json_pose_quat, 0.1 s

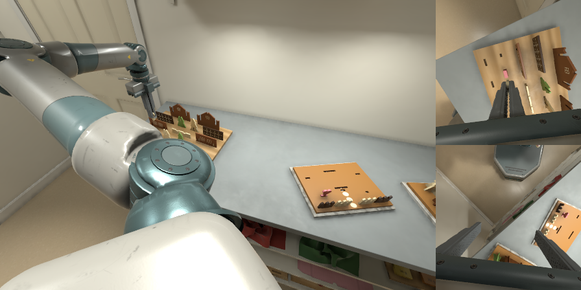R 601 -25 300, 0 0 -100, 0 100 0, 128. L 48 843 144, 0 0 -100, 81 59 0, 5. Base. Head 69 43. Camera 82 80 604, 26 68 -68, 93 -36 0
{"right": {"position": [0.601, -0.025, 0.300], "rotation": [0.001, -0.001, -1.000, 0.001], "gripper": 0.128}, "left": {"position": [0.048, 0.843, 0.144], "rotation": [0.002, -0.455, -0.890, -0.002], "gripper": 0.005}, "base": [0.000, 0.000, 0.000], "head": [1.205, 0.751]}

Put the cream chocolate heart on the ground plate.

{"right": {"rotation": [0.000, -0.001, -1.000, 0.000]}, "left": {"position": [0.101, 0.795, 0.149], "rotation": [-0.003, -0.521, -0.854, 0.002], "gripper": 0.000}}
